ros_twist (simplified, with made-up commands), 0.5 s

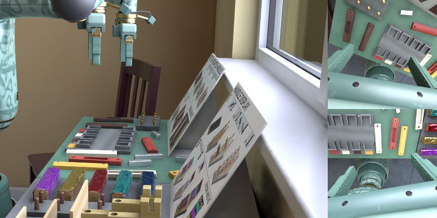R 367 -188 283, 0 0 -100, 0 -100 0, 110. L 495 89 243, 0 0 -100, 0 -100 0, 110. Camera 235 -1672 460, 21 95 -21, 98 -21 4

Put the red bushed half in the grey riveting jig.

right_twist: {linear: {x: -0.005, y: -0.005, z: -0.013}, angular: {x: 0.08, y: 0.12, z: -0.18}}
right_gripper: {position: 0.110}
left_twist: {linear: {x: -0.006, y: 0.039, z: -0.028}, angular: {x: 0.00, y: 0.00, z: -0.04}}
left_gripper: {position: 0.040}
